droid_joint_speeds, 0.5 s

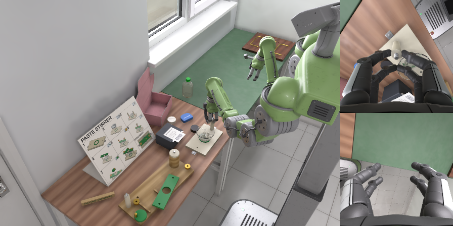R joints 45 -15 56 92 62 -150 89, 386 -501 269, 24 -24 -94, 27 -91 30, 66, tips 19 -41 147, 18 41 147, -18 41 147, -18 -41 146. L joints -42 28 16 55 138 123 136, 474 -156 103, -1 0 -100, -73 68 0, 18, tips 18 17 145, 18 -17 146, -18 -4 141, -18 7 141. Torso joints 781. Base. Camera -28 1017 1275, 41 -62 -67, -83 -56 0

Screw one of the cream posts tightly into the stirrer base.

[0.00, 0.00, 0.00, 0.00, 0.00, 0.00, 0.00, 0.48, 0.000, 0.000, 0.000, 0.000, 0.000, 0.000, 0.000, 0.000, 0.000, 0.000, 0.000, 0.000, -0.04, 0.09, 0.08, -0.28, 0.09, -0.17, -2.09, 0.98, 0.000, 0.013, 0.009, 0.000, -0.020, 0.015, 0.000, -0.020, 0.016, 0.000, 0.022, 0.015, 0.000, 0.000, 0.000, 0.000]
